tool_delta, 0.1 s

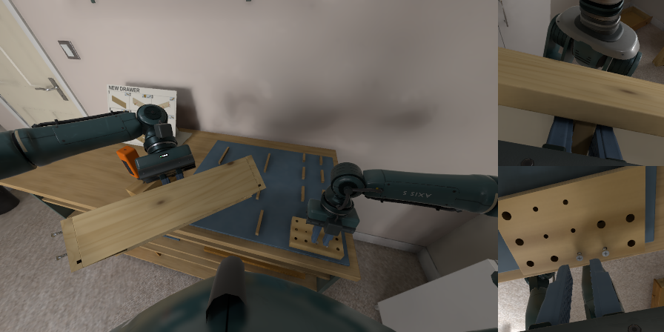R 200 474 217, -5 98 -17, 97 1 -25, 20. L -144 305 216, 40 54 -74, -88 2 -47, 14. Base. Head -5 42. Camera 550, 0 67 74, 100 0 0

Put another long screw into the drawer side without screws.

R499500500 L501510507485498510486 B500500500 E499500
